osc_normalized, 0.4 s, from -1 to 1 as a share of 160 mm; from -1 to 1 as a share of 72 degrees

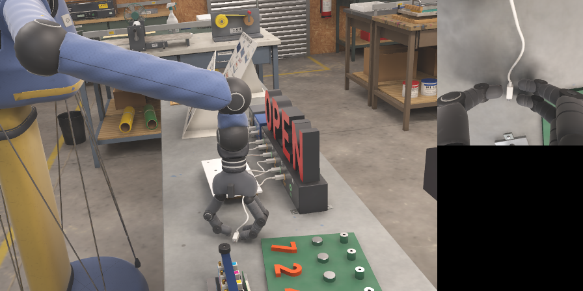R 615 -822 9, -4 -8 -100, 94 -35 -1, 24, tips 0 -24 158, 15 23 160, -15 23 160. Base. Camera 497 -1860 673, 8 93 -37, 99 -12 -8

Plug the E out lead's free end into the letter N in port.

[0.000, 0.009, -0.058, 0.000, 0.000, 0.000, 0.68, 0.000, 0.000, 0.000, 0.000, 0.000, 0.000, 0.000, 0.000, 0.000, 0.000, 0.000, 0.000]
